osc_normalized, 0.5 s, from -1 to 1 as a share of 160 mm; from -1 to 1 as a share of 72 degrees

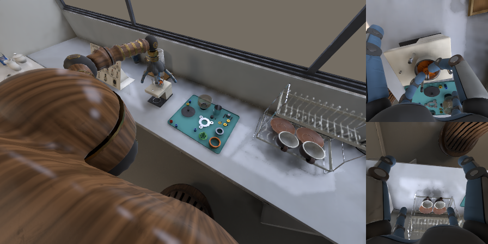R 365 -469 1303, 0 0 -100, 61 79 0, 195, tips 0 -110 179, 109 0 179, 0 109 179, -109 0 179. L 649 668 1038, 0 0 -100, 81 58 0, 15, tips 0 17 163, 131 0 168, 1 -18 163, -131 0 168. Base. Camera 93 42 1654, 47 33 -82, 57 -82 0

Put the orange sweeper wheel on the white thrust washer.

[0.000, 0.000, 0.000, 0.000, 0.000, 0.000, -1.00, 0.000, 0.000, 0.000, 0.000, 0.000, 0.000, 0.000, 0.000, 0.000, 0.000, 0.000, 0.000, 0.001, 0.001, -0.005, 0.000, 0.000, 0.000, 0.84, 0.000, 0.025, 0.014, 0.000, 0.000, 0.000, 0.000, -0.030, 0.015, 0.000, 0.000, 0.000, 0.000, 0.000, 0.000]
